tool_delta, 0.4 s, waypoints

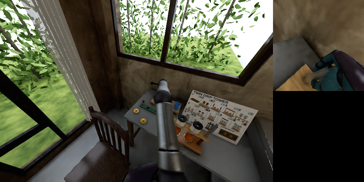R 256 661 811, 0 100 0, 24 0 97, 17, tips 15 28 125, 24 60 126, 7 59 126, -10 40 66, -21 39 60. Base. Camera 1529, 0 62 79, 100 0 0

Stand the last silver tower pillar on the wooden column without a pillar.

R500500485500501501483t502525491i498489495m499488494r500500495l501502495 B501499500
